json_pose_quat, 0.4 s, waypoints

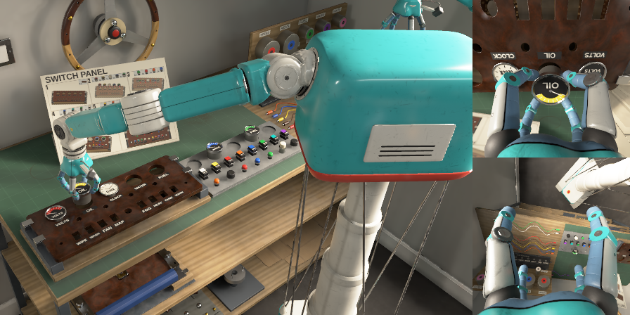R 387 -159 474, 0 0 -100, 0 100 0, 126, tips 0 -73 123, 72 0 123, 0 72 123, -72 0 123. L 118 793 122, -1 1 -100, -98 18 1, 51, tips 0 32 123, 33 0 123, 0 -32 123, -31 0 123. Base. Camera -996 509 1111, 78 -11 -62, -9 -99 6
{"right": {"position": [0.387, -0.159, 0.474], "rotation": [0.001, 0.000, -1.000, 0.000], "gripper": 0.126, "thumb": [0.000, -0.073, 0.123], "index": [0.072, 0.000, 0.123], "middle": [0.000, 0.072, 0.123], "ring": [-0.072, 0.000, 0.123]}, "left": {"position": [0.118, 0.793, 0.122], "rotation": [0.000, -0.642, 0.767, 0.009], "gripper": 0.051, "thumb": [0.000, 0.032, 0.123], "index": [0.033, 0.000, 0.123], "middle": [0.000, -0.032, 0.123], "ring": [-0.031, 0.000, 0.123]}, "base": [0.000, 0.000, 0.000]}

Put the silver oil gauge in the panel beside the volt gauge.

{"right": {"position": [0.387, -0.160, 0.474]}, "left": {"position": [0.118, 0.792, 0.113], "rotation": [-0.003, -0.642, 0.767, -0.001], "gripper": 0.037, "thumb": [0.000, 0.012, 0.115], "index": [0.005, 0.000, 0.111], "middle": [0.002, -0.005, 0.112], "ring": [-0.006, 0.000, 0.112]}, "base": [0.000, 0.000, 0.001]}
